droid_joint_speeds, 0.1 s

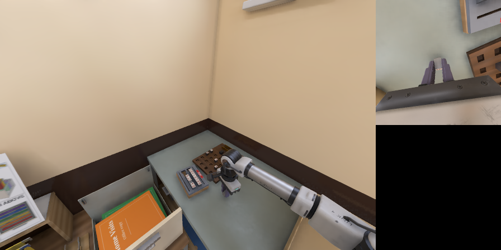R joints 60 90 -94 120 -95 87 -73, 668 -10 838, 3 -4 -100, 73 68 0, 17. Torso joints 609. Base. Camera 255 32 1427, 82 30 -49, 35 -94 0

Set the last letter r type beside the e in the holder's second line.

[-0.11, 0.22, -0.22, 0.35, -0.61, 0.09, 0.59, 1.00, 0.000, 0.000, 0.000, 0.00]
